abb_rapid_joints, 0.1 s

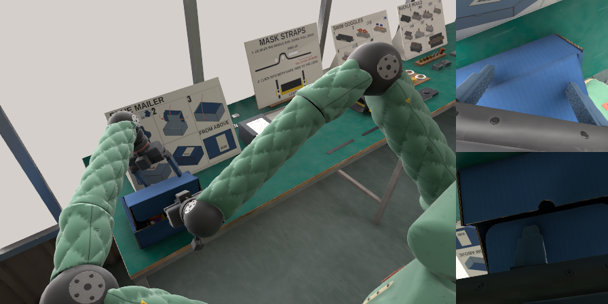R joints 145 -11 -113 102 -94 72 117, 636 315 113, 82 -9 -56, 10 99 -1, 0. L joints -49 136 55 88 140 -95 -1, 767 297 98, -32 -24 -92, -53 -76 38, 105. Torso joints 302. Base. Camera 78 538 782, 62 -45 -64, -62 -79 -4
T_ROB_R: MoveAbsJ [144.7,-10.8,-113.1,101.9,-94.3,72.3,116.7], vmax, fine, tool0;
T_ROB_R: g_MoveTo 0.0;
T_ROB_L: MoveAbsJ [-49.4,135.8,55.2,88.0,139.7,-94.8,-1.2], vmax, fine, tool0;
T_ROB_L: g_MoveTo 105.0;
Set_torso [302.2];
Set_base [0.0,0.0,0.0];

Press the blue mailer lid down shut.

T_ROB_R: MoveAbsJ [144.6,-11.4,-113.1,102.7,-94.6,72.4,118.2], vmax, fine, tool0;
T_ROB_L: MoveAbsJ [-48.7,136.0,54.7,89.3,136.9,-94.1,-1.8], vmax, fine, tool0;
T_ROB_L: g_MoveTo 104.5;
